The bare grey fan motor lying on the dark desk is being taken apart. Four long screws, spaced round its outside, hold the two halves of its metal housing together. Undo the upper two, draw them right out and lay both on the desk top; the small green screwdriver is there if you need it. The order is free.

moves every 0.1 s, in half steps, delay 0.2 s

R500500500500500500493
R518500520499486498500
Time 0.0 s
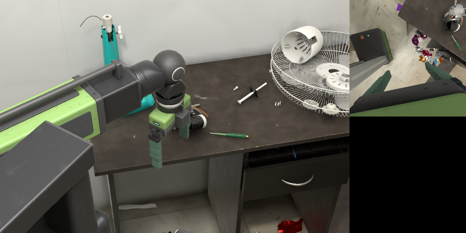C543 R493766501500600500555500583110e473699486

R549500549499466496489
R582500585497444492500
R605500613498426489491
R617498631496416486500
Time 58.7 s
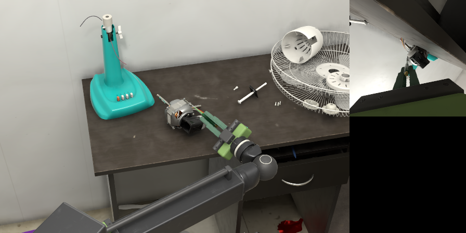C543 R518809578440499580437562453011e537810512

hold
R498504501497500499500
hold
R498504501499500498500
R497502499
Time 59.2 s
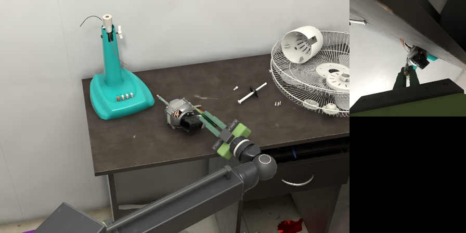C543 R518809578440500580437561453011e537810512

R497504499502500496500
R497504499501498494500
R497504499503498493500
R498502501506498491500
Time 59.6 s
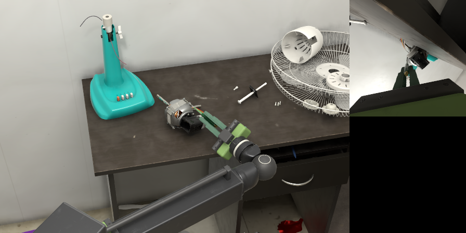C543 R518810578440500580437563454011e536810511

R496502501508498487500
R496502501512498482500
R496502501517498475500
R496504501523498466500
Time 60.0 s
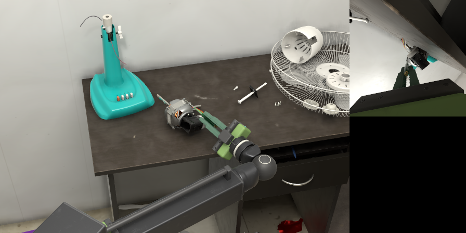C543 R518810578440500580441568456011e537810512

R497504499533498455500
R496506498539498446500
R496506498541498439500
R497506499545498437500
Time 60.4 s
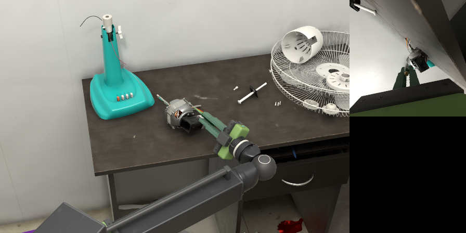C543 R517810578440500580457584467011e536810512

R497506499545498437500
R498506501545498437500
R498506501545498437500
R498506501544498435500
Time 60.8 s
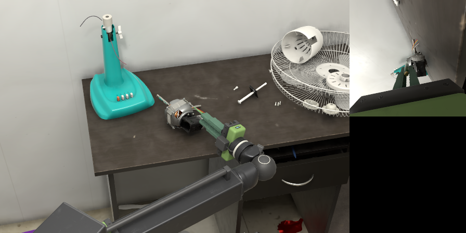C543 R517811578440502580488599489011e536810511

R499506503545498434500
R501506502543498438500
R501506502533498455500
hold
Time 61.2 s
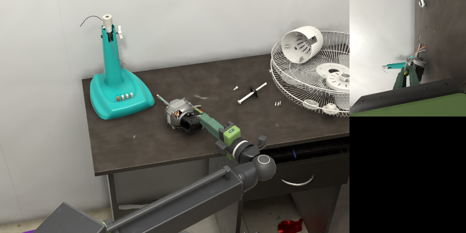C543 R517812578440503580522597513011e536810511

R502502499
R504500495
R506500491
R508500490
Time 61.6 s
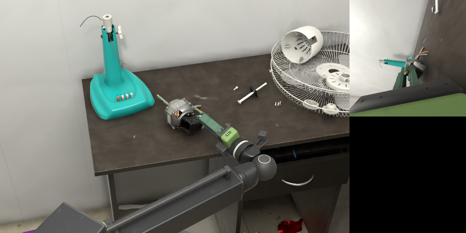C543 R517812578439503579533592521011e537810511

R506500491
hold
hold
hold
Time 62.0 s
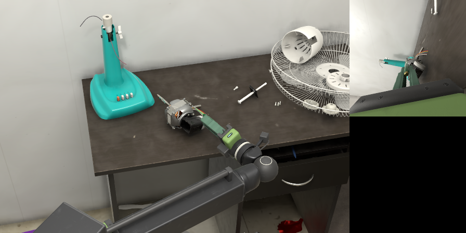C543 R518812576440503580533592521011e538810510

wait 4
R501492497496500512500
R502486492489502524500
R493480483480502539500
R484480475474504551500
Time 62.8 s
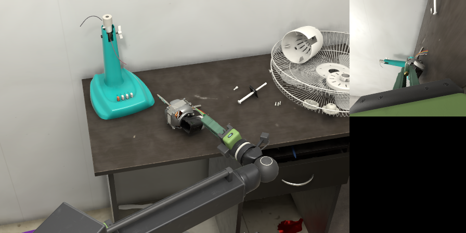C543 R519811576439502580529594519011e538810510

R470482465467506560500
R458484458462508566500
R446488454458508571500
R436492453454508576500
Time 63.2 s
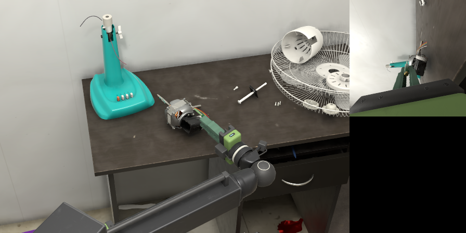C543 R515809571442498581501600503011e532810504

R427494457451508578500
R419496464450508581500
R413498476450506581500
R407500487452506580500
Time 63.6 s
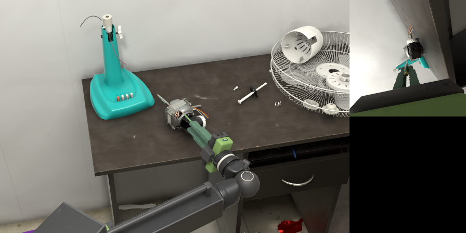C543 R505808564447497585461590479011e519810495

R404502496453506578500
R402504504455508577500
R405506508457508573500
R408506510461506569500
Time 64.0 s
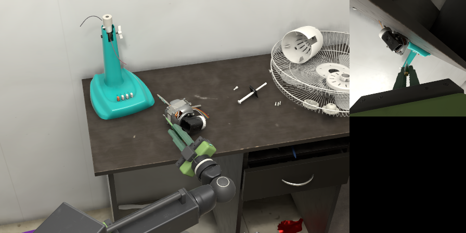C543 R490808563452497587428558462011e502810491

R417508512464506562500
R426508511468506557500
R434506510472506549500
R447506506477504541500
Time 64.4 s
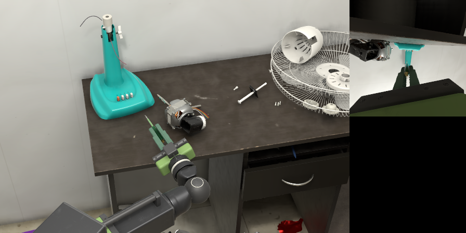C543 R477809565456499590412522457011e486810490

R463504505485502529500
hold
hold
hold
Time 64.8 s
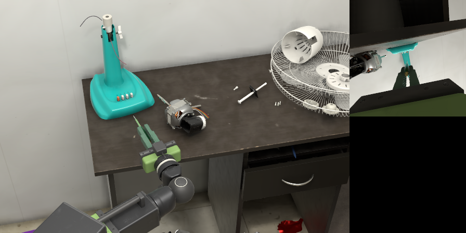C543 R470810566457500590410501457011e479810490

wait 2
R500504500
R500516500e499518498
R500536500e499536498
R500554500e499550498
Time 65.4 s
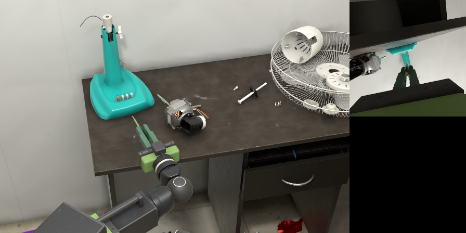C543 R470810566457499590410500457011e479810490

R500568500e499560498
R500572500e499562498
R500566500e499564498
R500552500e497554499
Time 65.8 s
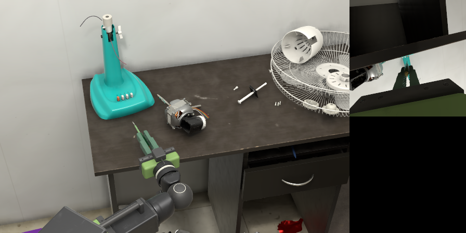C543 R470819566457500590410500457011e479819490

hold
hold
hold
hold
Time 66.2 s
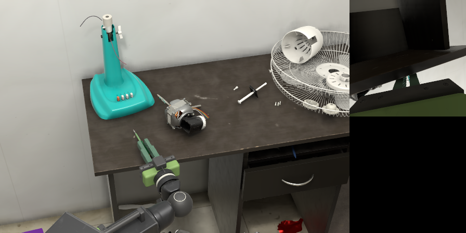C543 R470825566457499590410500457011e479826490

R500500500500500500515
hold
hold
hold
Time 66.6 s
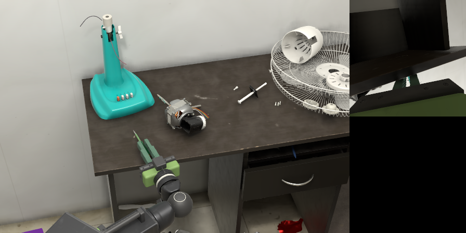C543 R470826566457499590410500457025e479826490

hold
hold
hold
R498492501e497492499
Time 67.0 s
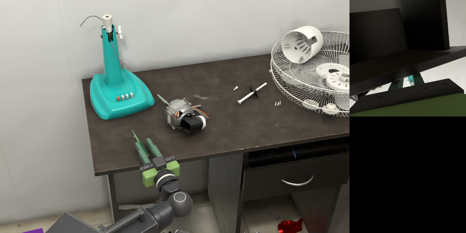C543 R470825566457499590410500457026e479826490

R498478501e497476499
R498458501e497460499
R500440500e499446498
R500428500e499440498
R500426500e499438498
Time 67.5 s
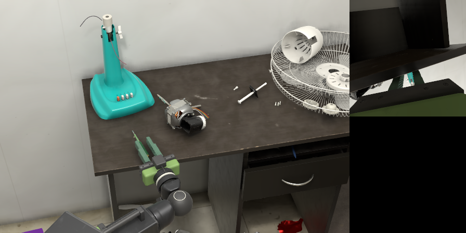C543 R470822566457499590410500457026e478821490

R500432500e499436498
R500446500e499440498
R500466500e499458498
Re499478498
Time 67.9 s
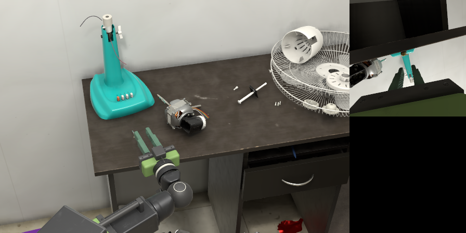C543 R470811566457498590410500457026e479811490

hold
hold
hold
hold
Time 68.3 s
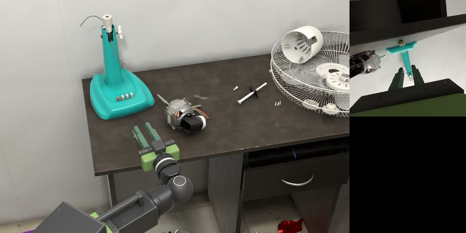C543 R470808566457499590410500457026e479809490

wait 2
R507498503503500491497
R516498506510498479500
R527496511517496467500
R536494515522494457494
R543492518528494448500
R548492519534492439495
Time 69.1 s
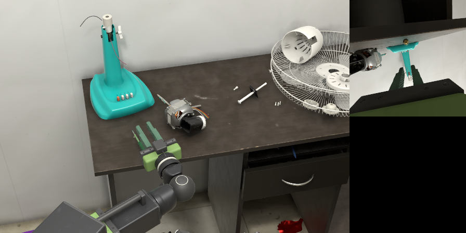C543 R472808567456499590411512457017e483809492

R552492521540492433500
R556492523542492429496
R559492524546492424500
R560492525549492422494
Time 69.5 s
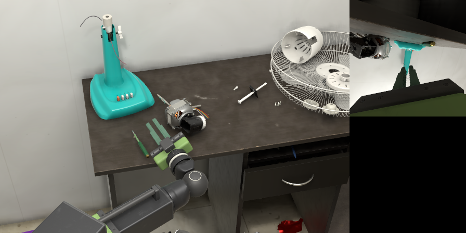C543 R480807570452497588422547459006e493809497

R560494525551492421500
R560494525553492420500
R557496525554492422500
R553496525552492423500
